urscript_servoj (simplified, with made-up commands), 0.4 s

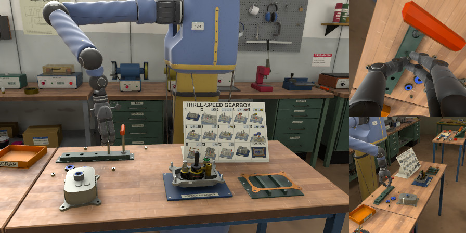R joints 81 74 -109 113 -61 -11 97, 578 -500 86, 5 8 -100, 88 48 8, 0, tips 0 -10 176, 15 13 178, -15 5 175. Torso joints 919. Base. Camera 1659 -273 552, -95 6 -31, 6 100 2
servoj([1.4190, 1.2939, -1.8956, 1.9657, -1.0564, -0.1857, 1.6861])
rq_move(255)
set_thumb([0.000, -0.010, 0.176])
set_index([0.015, 0.013, 0.178])
set_middle([-0.015, 0.005, 0.175])
set_torso([0.919])
set_base([0.000, 0.000, 0.0000])

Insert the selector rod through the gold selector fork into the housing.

servoj([1.4298, 1.3015, -1.8852, 1.9761, -1.0763, -0.1795, 1.6923])
set_thumb([0.000, -0.002, 0.172])
set_index([0.015, 0.004, 0.174])
set_middle([-0.015, 0.003, 0.175])
set_base([0.000, 0.000, 0.0001])
